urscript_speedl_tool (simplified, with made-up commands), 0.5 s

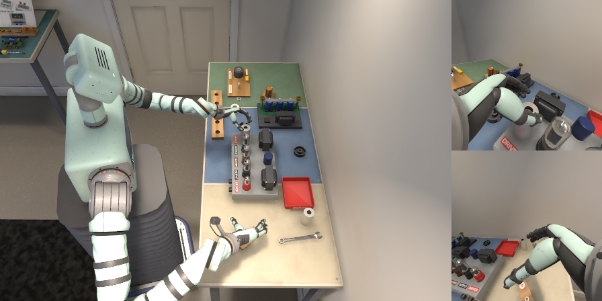R 76 995 466, 8 57 82, 100 0 -10, 81, tips 13 -10 103, 18 89 104, 3 90 105. L 91 1105 971, 68 56 -48, -58 0 -81, 46, tips 13 -10 105, 18 -68 106, 3 -69 105. Base. Camera 1262, 0 80 60, 100 0 0

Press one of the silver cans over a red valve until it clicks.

right: speedl(in_tool([0.000, 0.000, 0.000, 0.00, 0.00, 0.00]), a=5)
right: rq_move(0)
right: set_thumb([0.000, 0.000, 0.000])
right: set_index([0.000, 0.000, 0.000])
right: set_middle([0.000, 0.000, 0.000])
left: speedl(in_tool([0.001, 0.003, 0.006, 0.15, -0.61, 0.17]), a=5)
left: rq_move(188)
left: set_thumb([0.001, -0.026, -0.002])
left: set_index([0.000, 0.024, -0.002])
left: set_middle([0.000, 0.018, 0.000])
set_base([0.000, 0.000, 0.000])
